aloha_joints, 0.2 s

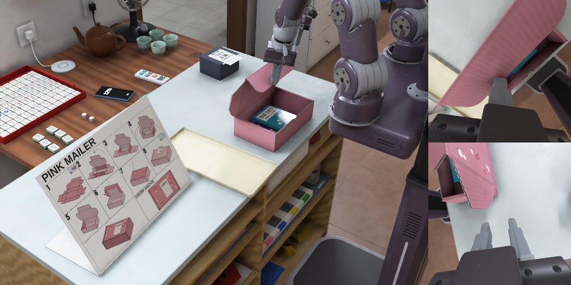R joints 17 28 41 69 29 53 -124, 477 -229 188, -2 41 -91, 100 -4 -4, 31. L joints -29 21 19 114 -10 19 -24, 389 23 208, 14 -2 -99, -87 -47 -12, 0. Torso joints 788. Base. Camera -316 1322 1074, 47 -64 -61, -81 -59 -1
[-0.500, 0.371, 0.333, 1.983, -0.170, 0.325, -0.426, 0.00, 0.302, 0.494, 0.721, 1.209, 0.500, 0.933, -2.169, 0.33, 0.788, 0.000, 0.000, 0.000]

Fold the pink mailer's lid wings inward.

[-0.498, 0.378, 0.337, 1.979, -0.175, 0.321, -0.422, 0.00, 0.302, 0.495, 0.721, 1.209, 0.500, 0.933, -2.168, 0.33, 0.788, 0.000, 0.000, 0.000]
